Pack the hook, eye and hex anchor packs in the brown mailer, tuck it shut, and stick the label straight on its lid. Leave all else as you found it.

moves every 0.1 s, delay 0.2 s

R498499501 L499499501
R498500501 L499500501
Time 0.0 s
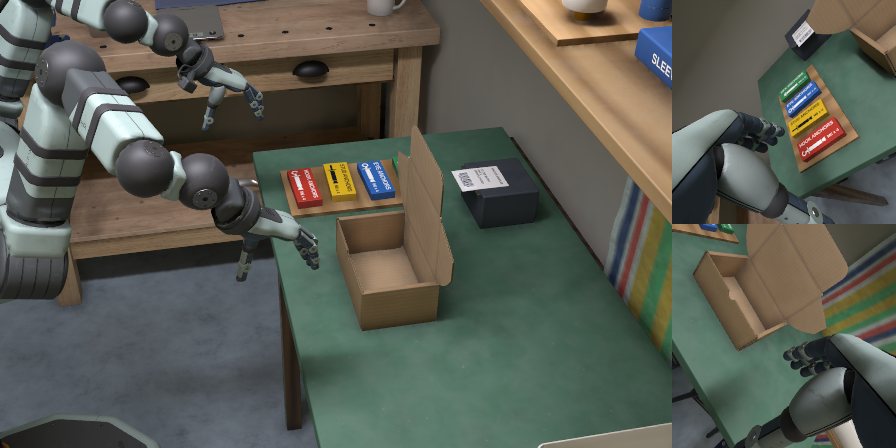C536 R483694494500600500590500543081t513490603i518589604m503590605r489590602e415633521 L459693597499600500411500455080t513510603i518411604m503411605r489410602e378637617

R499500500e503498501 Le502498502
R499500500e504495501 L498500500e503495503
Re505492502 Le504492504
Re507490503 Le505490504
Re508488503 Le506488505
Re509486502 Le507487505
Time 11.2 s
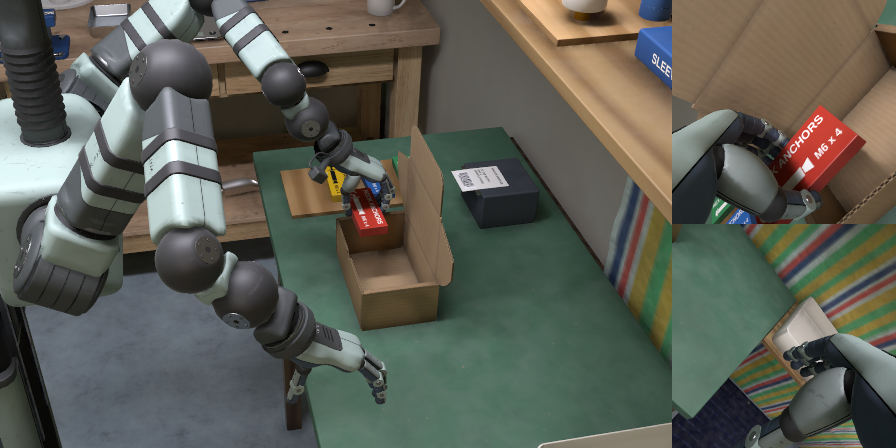C536 R504694435499600500598501519081t513490603i518589604m503590605r489590602e457612476 L520716557500600500402500480043t514490604i518435605m503435605r489435602e455633594

L511499476
L505499489
hold
hold
hold
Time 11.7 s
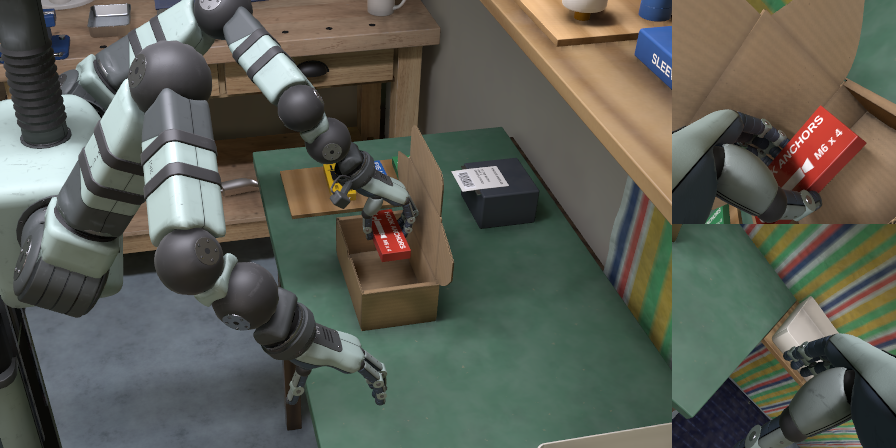C536 R504694435499600500598501519081t513490603i518589604m503590605r489590602e457612476 L526716545500600500402500480043t513490604i518435605m503435605r489435602e459635583

hold
hold
hold
L498499502
hold
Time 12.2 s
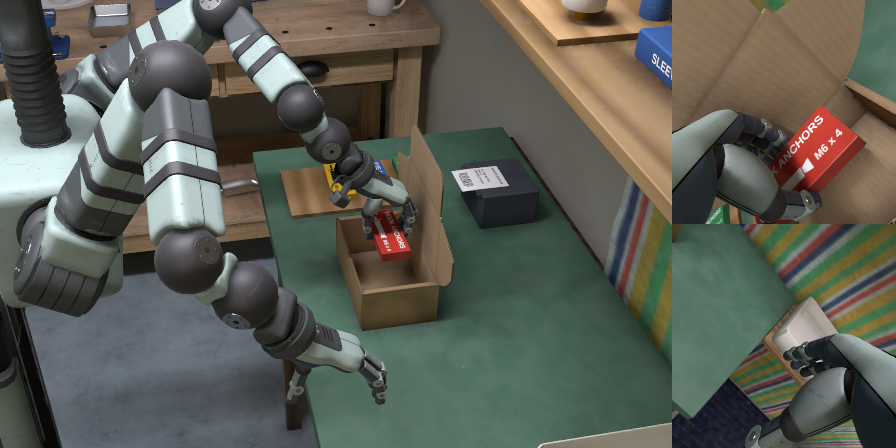C536 R504694435499600500598501519081t513490603i518589604m503590605r489590602e457612476 L526716545500600500402500480043t513490604i518435605m503435605r489435602e459635583

L499499502
hold
hold
L497506502500501500500
L495514503500502500500
L495524503
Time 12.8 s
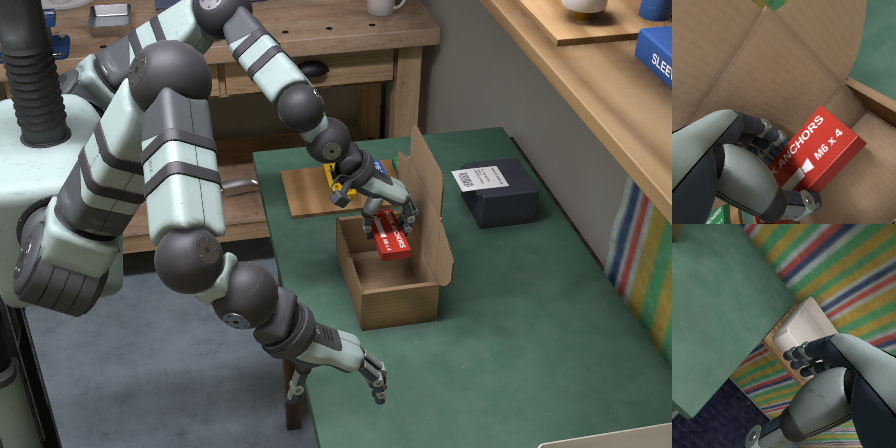C536 R504694435499600500598501519081t513490603i518589604m503590605r489590602e457612476 L526716546500600500402500480043t513490604i518435605m503435605r489435602e459636583

L497529502
L498532501
L499532500
L499528500
L499522501
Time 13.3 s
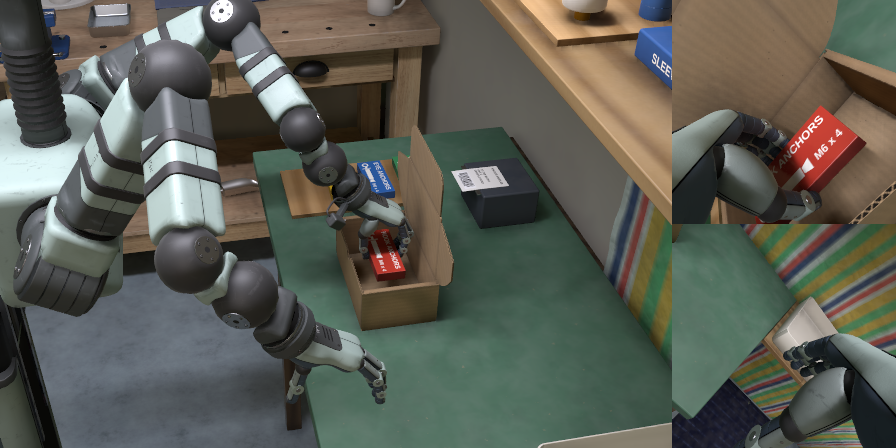C536 R504694435499600500598501519081t513490603i518589604m503590605r489590602e457612476 L524731547500600500402500482043t513490604i518435605m503435605r489435602e463644583

L499515501
L498511501
L498506501
hold
L499499500
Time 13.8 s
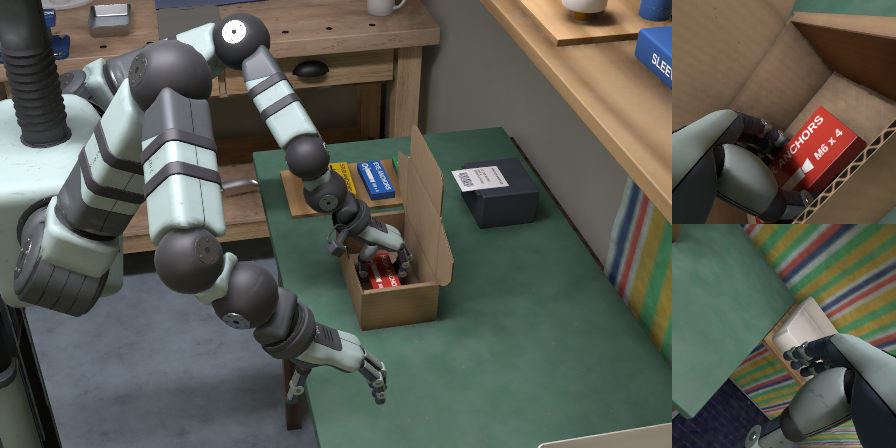C536 R504694435499600500598501519081t513490603i518589604m503590605r489590602e457612476 L524741547500600501402500482043t513490604i518435605m503435605r489435602e466649582

hold
Lt500488499i499506499m500503500
Lt500496500i500502500m500501500r500501500
Lt500501500i500499500m500499500r500499500
hold
Li500499500m500499500r500499500
Lt500501500i500499500m500499500r500498500
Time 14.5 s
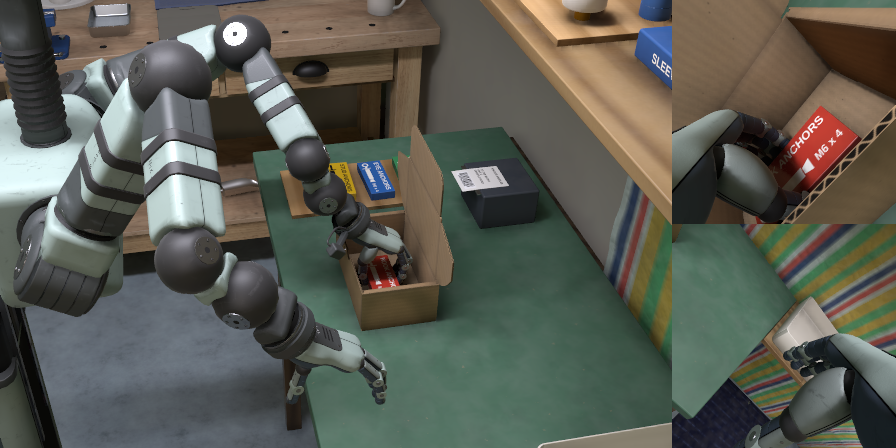C536 R504694435499600500598501519081t513490603i518589604m503590605r489590602e457612476 L524741546500600500402500482046t513492605i518433606m503434605r489434602e466649582

Lt500503500i500497500m500497500r500496500
L499499501t500505500i500494500m500495500r500493500
Lt500503500m500495500
Lt499500500i500497500
L499498501t500498500r500499500
L498489501
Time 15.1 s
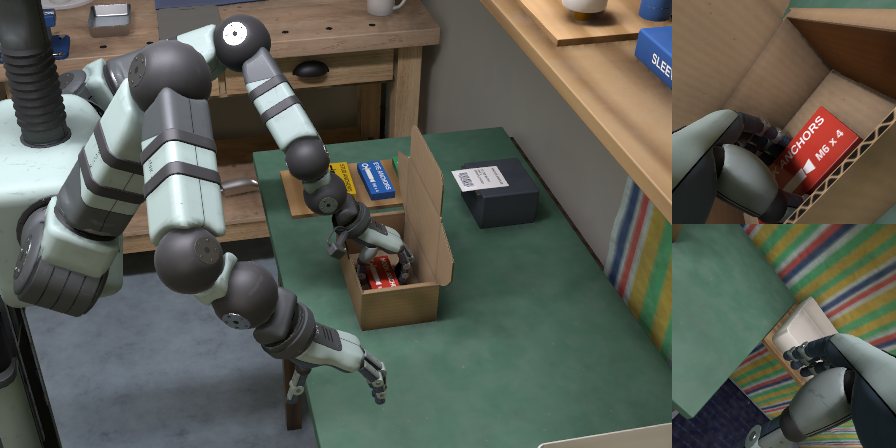C536 R504694435499600500598501519081t513490603i518589604m503590605r489590602e457612476 L525741546500600500402500482055t513496605i518428606m503428605r489427602e466649582

L498478500t500499500e496490505
L498465500
L497455503
L493457515
L490465529
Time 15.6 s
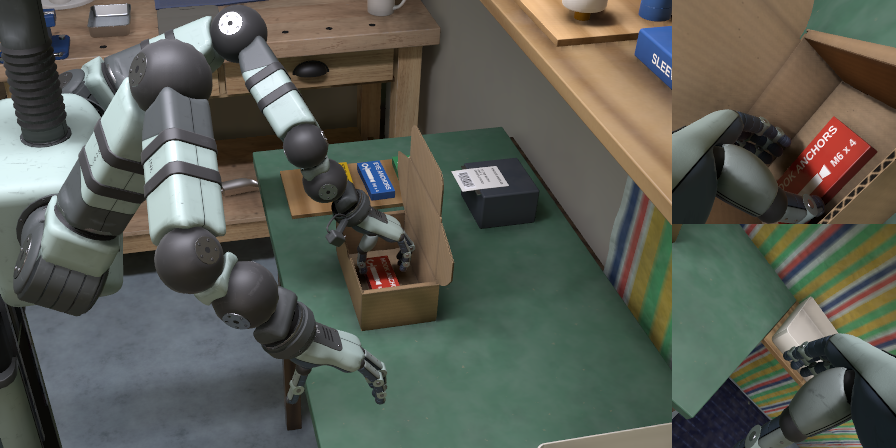C536 R504694435499600500598501519081t513490603i518589604m503590605r489590602e457612476 L524730546500600500402500482054t513494605i518427606m503428605r489427602e462641584

L487479542
L486491550
L485497553
L486498553e476503545
L488499553500499500500e476507542
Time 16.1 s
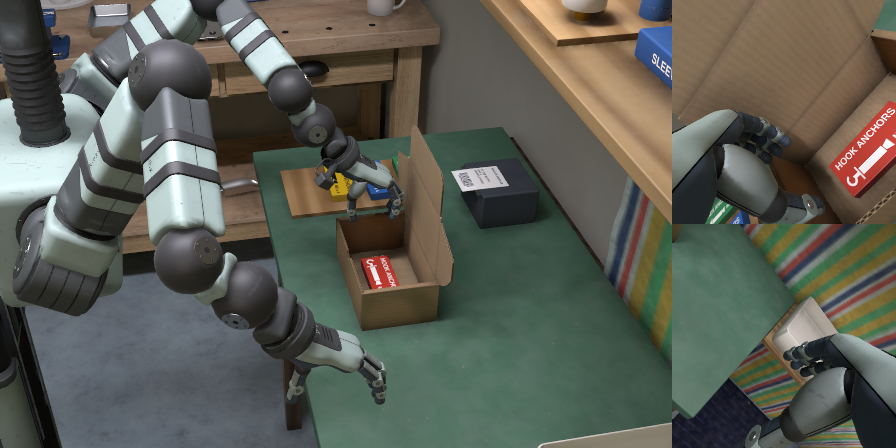C536 R504694435499600500598501519081t513490603i518589604m503590605r489590602e457612476 L519717566500600500402500482054t513494605i518427606m503428605r489427602e450633604

L490500553500498500500e475508538
L494502553500497500500
L499505553500496500500
L507509552
L513512550
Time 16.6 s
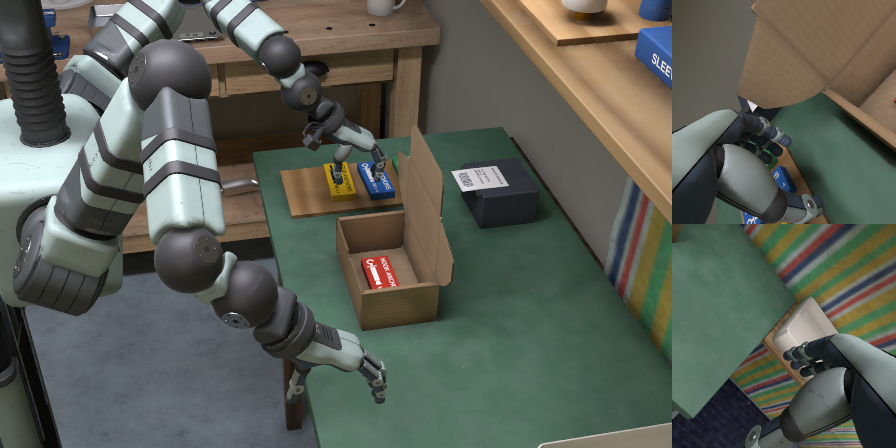C536 R503694436499600500598501519081t513490603i518589604m503590605r489590602e457612476 L514718594500600500402500479054t513494605i518427606m503428605r489427602e437637623

L517513547
L518513543
L515510533
L509507522
L504502510
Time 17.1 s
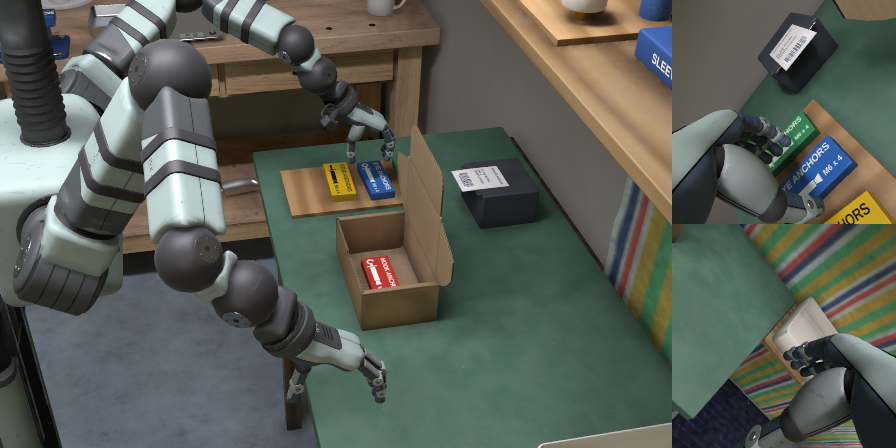C536 R504694436499600499598501519081t513490603i518589604m503590605r489590602e457612476 L521725620499600500403499477054t513494605i518427606m503428605r489427602e437645629

hold
L499499499
hold
hold
hold
hold
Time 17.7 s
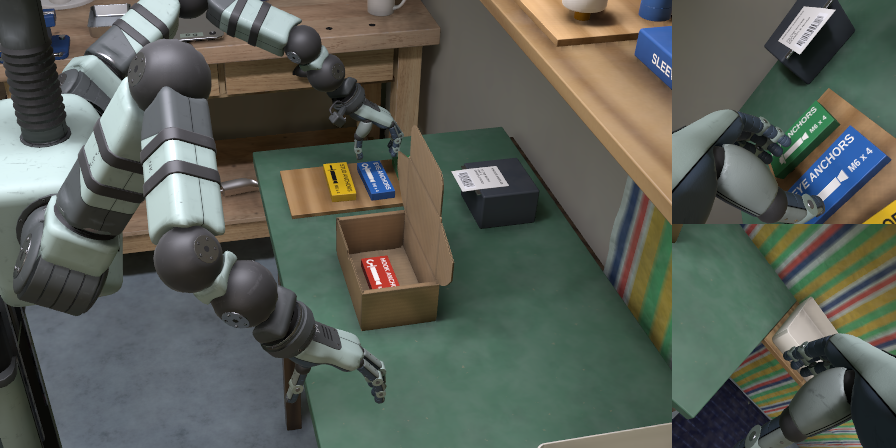C536 R504694436499600499598501519081t513490603i518589604m503590605r489590602e457612476 L523726624500600500403500477054t513494605i518427606m503428605r489427602e437646629

L499499498
hold
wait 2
L498508499
L497517499
L497523499
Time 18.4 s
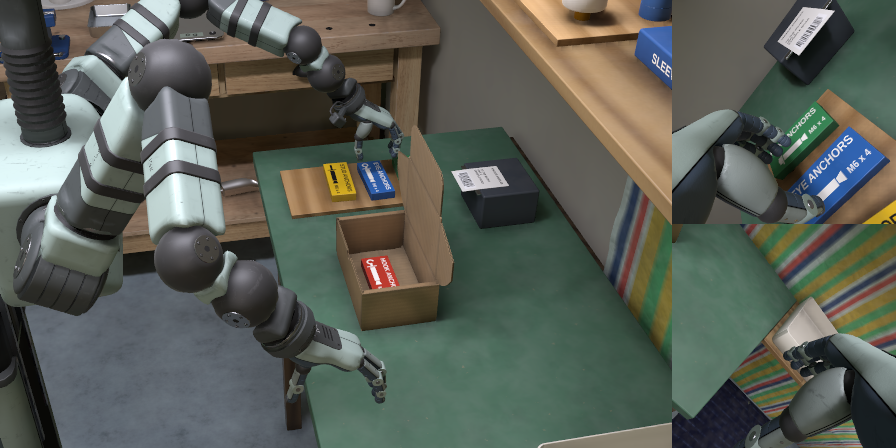C536 R504694436499600499598501519081t513490603i518589604m503590605r489590602e457612476 L524727623500600500403500477054t513494605i518427606m503428605r489427602e438647629

L498525499e505516503
L499522499
L499518500
L499509499
hold
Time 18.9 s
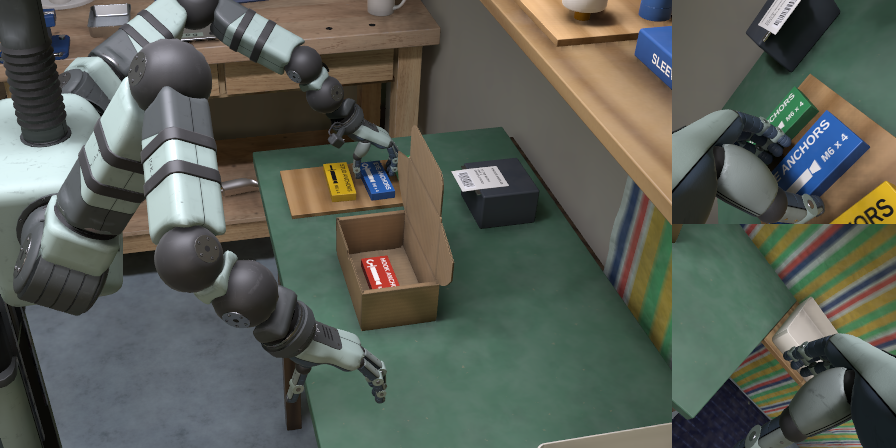C536 R504694436499600499598501519081t513490603i518589604m503590605r489590602e457612476 L523739623499600500403499477054t513494605i518427606m503428605r489427602e440653630

L499499499
hold
Lt500498500m500502500r500502500
Lt500495500i500504500m500505500r500505500
hold
Lt500495500i500504500m500505500r500505500
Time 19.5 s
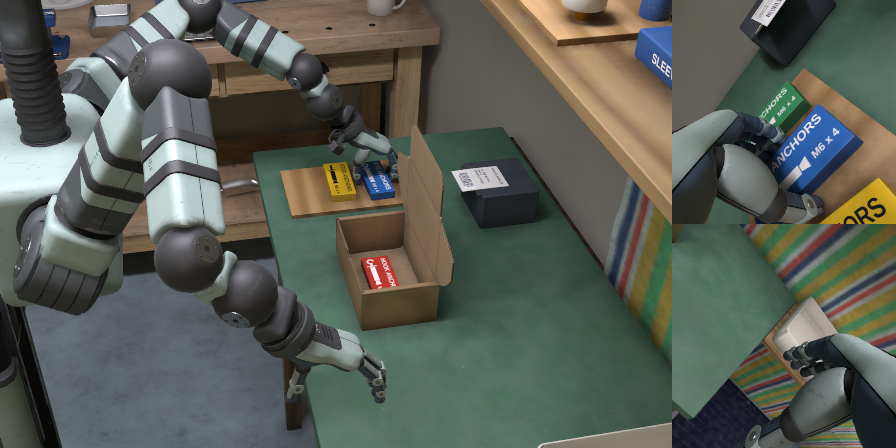C536 R504694436499600499598501519081t513490603i518589604m503590605r489590602e457612476 L523741623500600500403500477051t513493605i518428606m503429605r489429602e440654630

Lt500496500i500504500m500505500r500505500
Lt500501500i500505500m501500500r500505500
Lm500499500r500501500
Lt500496500i500501500m500501500
Lt500488499i500502499m500504499r500501500
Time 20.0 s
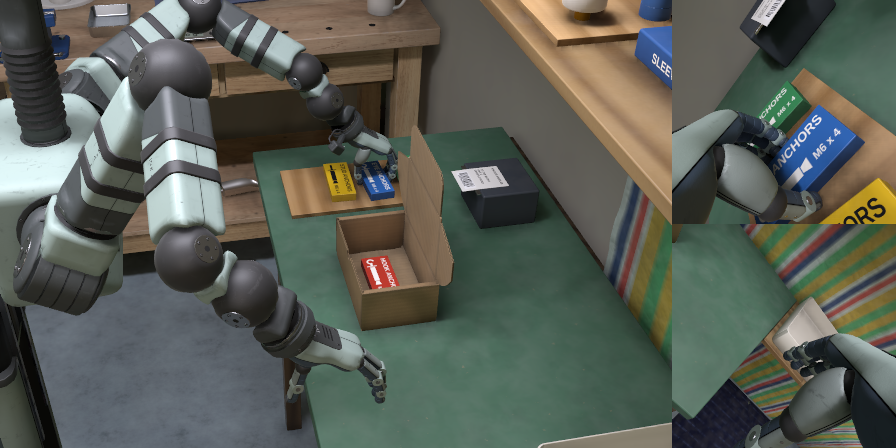C536 R504694436499600499598501519081t513490603i518589604m503590605r489590602e457612476 L523741623500600500403500477046t513492605i518434606m504432605r489434602e440654630

Lt501483498i500505499m500505499r500502500
L499498500i500507499m500505499
L499490500t500485498i500508499m500506499r500503499
L498480499i500509499
L496469494
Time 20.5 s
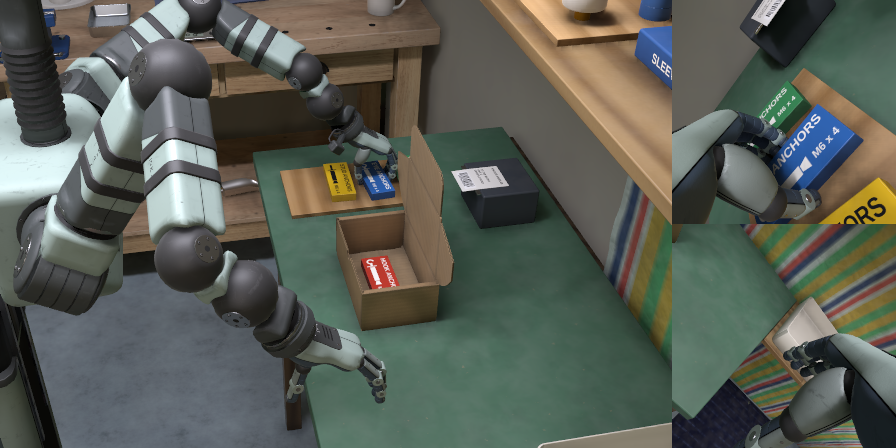C536 R504694436499600499598501519081t513490603i518589604m503590605r489590602e457612476 L523739623499600500403499477043t514489604i518433605m503433605r489434602e440653630

L492464488
L486466476500501500500
L481471466500502500500
L480476459
L482480456500502500500
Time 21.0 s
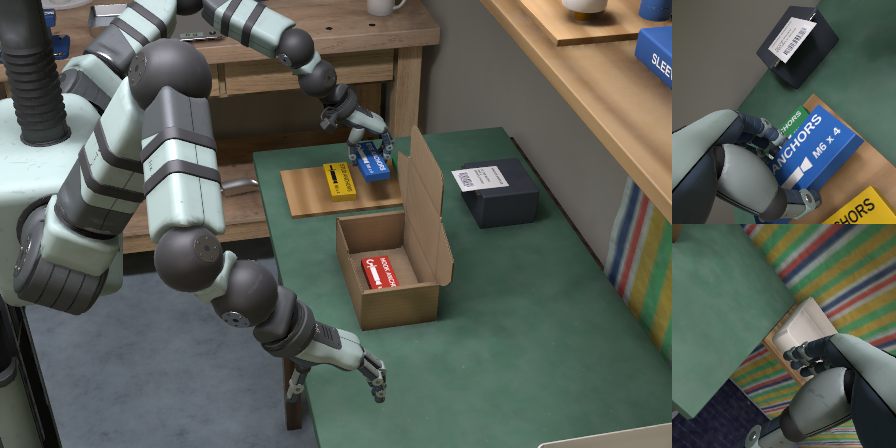C536 R504694436499600499598501519081t513490603i518589604m503590605r489590602e457612476 L518723613500600500402500479043t513489605i518434605m503434605r489434602e434643629

L490486453e510487484
L497490451e520489476
L504495450e526490469
L508497450e527492465
L510498450e527495462
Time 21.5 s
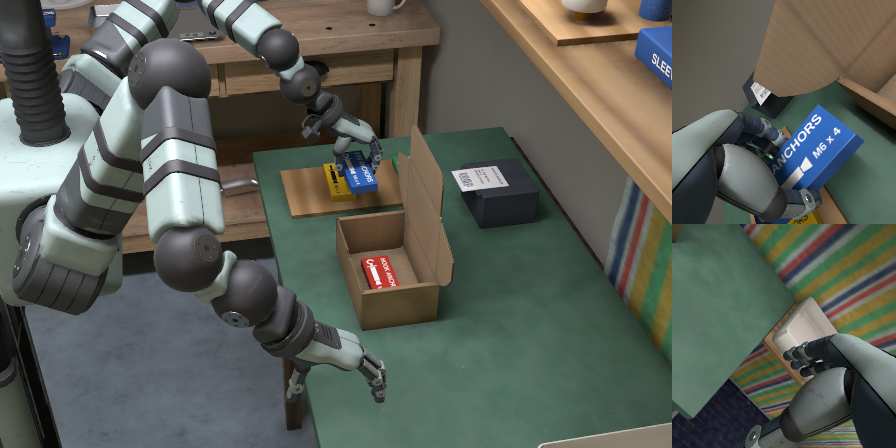C536 R504694436499600499598501519081t513490603i518589604m503590605r489590602e457612476 L514716588500600500402500480043t513489605i518434605m503434605r489434602e441635619

L510498451e526498461
L510499451
L511499452t499485498i500508499r501502500
L511499453
L509499457
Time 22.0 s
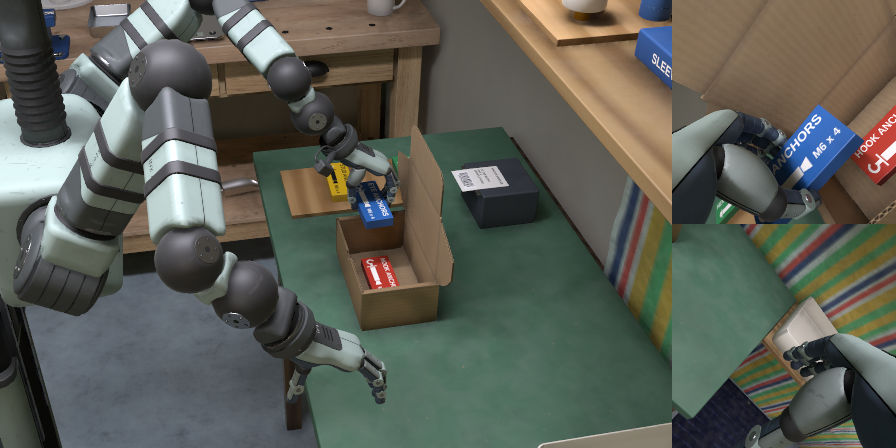C536 R504694435499600499598501519081t513490603i518589604m503590605r489590602e457612476 L521716562500600500402500480043t513489605i518434605m503434605r489434602e453633597

L507499467
L504499479
L501499490
hold
L499499501
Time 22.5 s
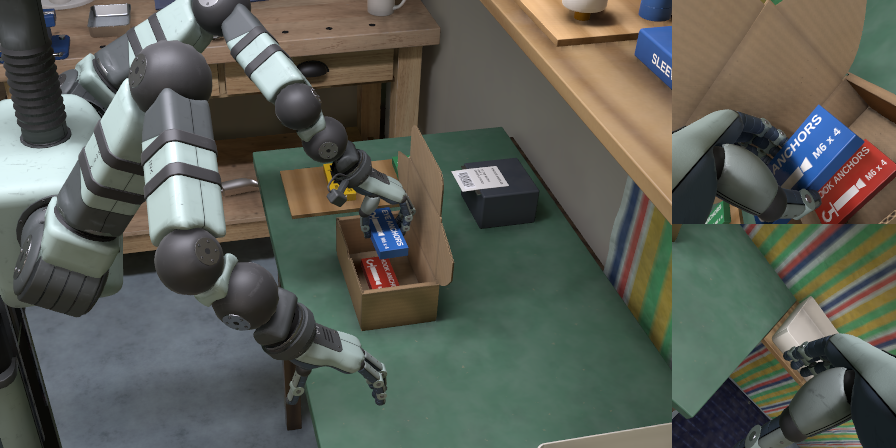C536 R504694435499600500598501519081t513490603i518589604m503590605r489590602e457612476 L525716546500600500402500480043t513489605i518434605m503434605r490434602e458634583

hold
L499500501
L498508501500501500500
L497517501500503500500
L497527501
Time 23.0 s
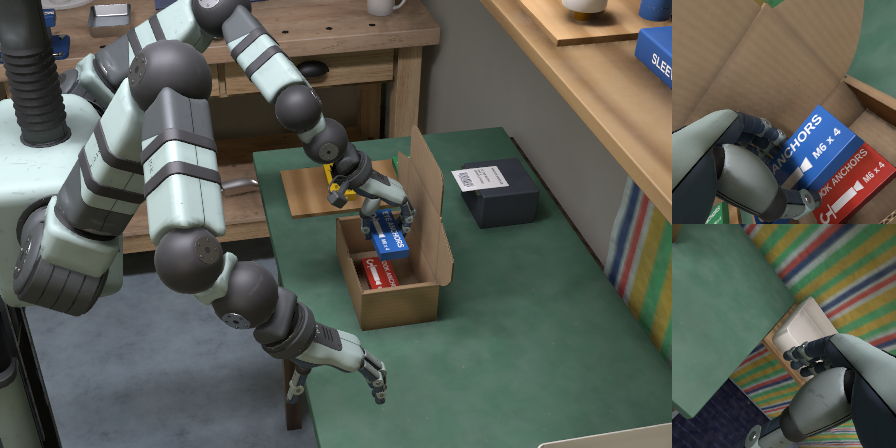C536 R504694435499600500598501519081t513490603i518589604m503590605r489590602e457612476 L525718546500600500402500481043t513489605i518434605m503434605r490434602e459635583

L498532501e512522501
L499531501
L499526501
L499520500
L498514501
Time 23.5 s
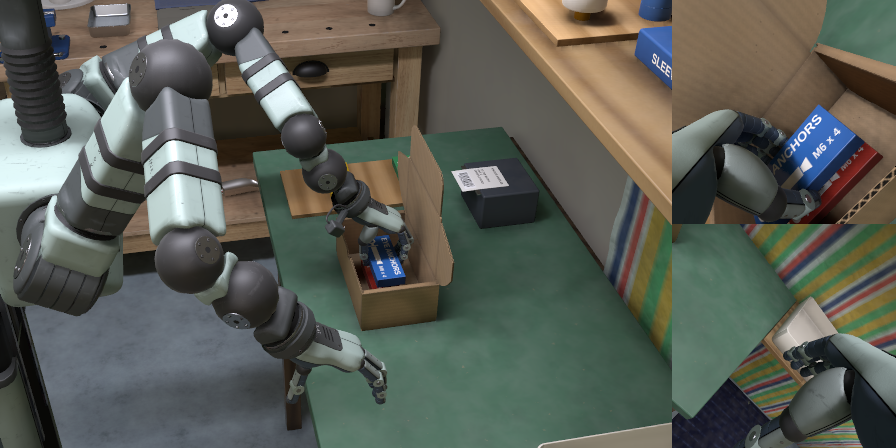C536 R504694435499600500598501519081t513490603i518589604m503590605r489590602e457612476 L524733546500600500401500483043t513489605i518434605m503434605r490434602e464644584

L498506501
L499501501
hold
hold
hold
hold
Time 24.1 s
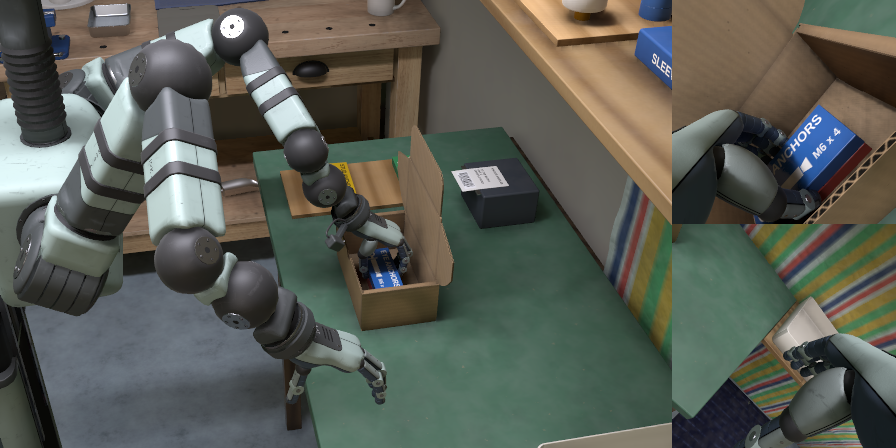C536 R504694435499600500598501519081t513490603i518589604m503590605r489590602e457612476 L524737546500600500401500483043t513489605i518434605m503434605r490434602e465647583

hold
L498498502
hold
L499499502
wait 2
Lt500492500i500504500m500503500r500501500
Lt501500500i500501500m500501500r500501500
Lt500501500i500499500m500499500r500499500
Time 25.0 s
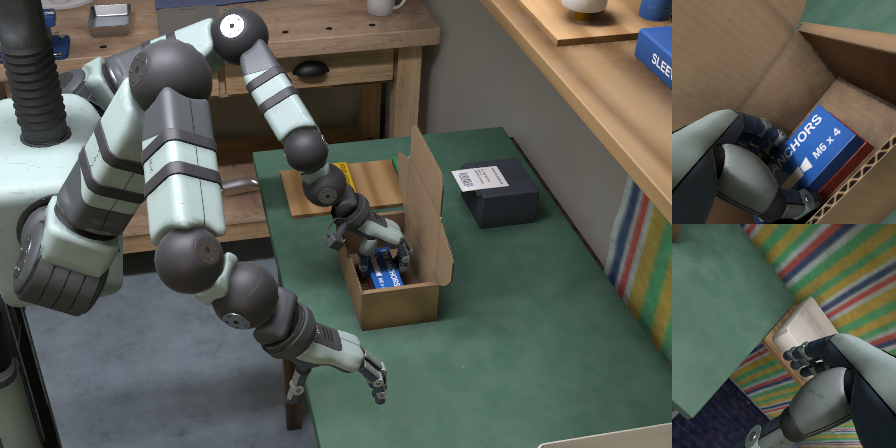C536 R504694435499600500598501519081t513490603i518589604m503590605r489590602e457612476 L524737546500600500401500483043t513490605i518434605m503434605r490434602e465647583

Li500499500
Lt499500500i500499500m500498500r500498500
Li500498500r500498500
Lt500504500i500495500m500495500r500494500
hold
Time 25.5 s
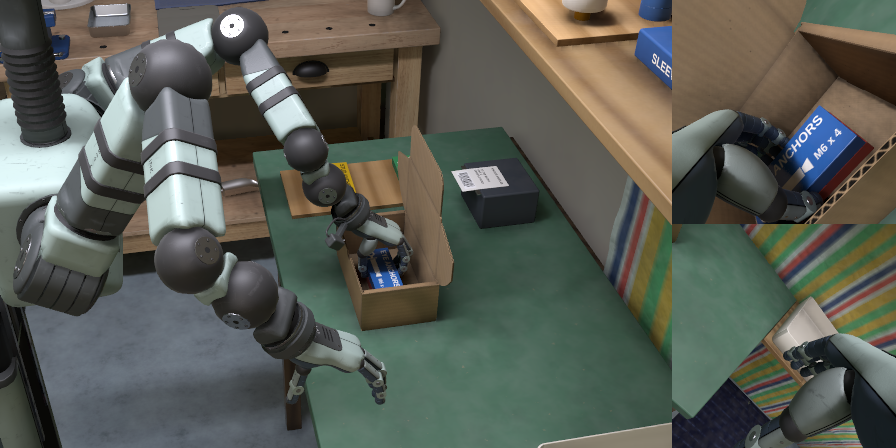C536 R504694435499600500598501519081t513490603i518589604m503590605r489590602e457612476 L524737546500600500401500483047t513492605i518432605m503432606r490432602e465647583

Lt500502500
hold
L498494500
L498485500
L498472501
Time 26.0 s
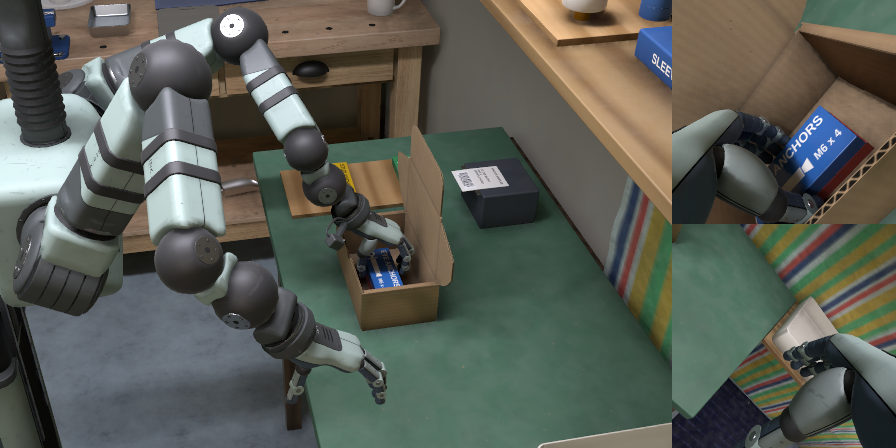C536 R504694435499600500598501519081t513490603i518589604m503590605r489590602e457612476 L524736546500600500401500483054t513495605i518427605m503428605r490427602e464646583

L497460502
L494459513
L490470530
L487484544
L485493551e480496545
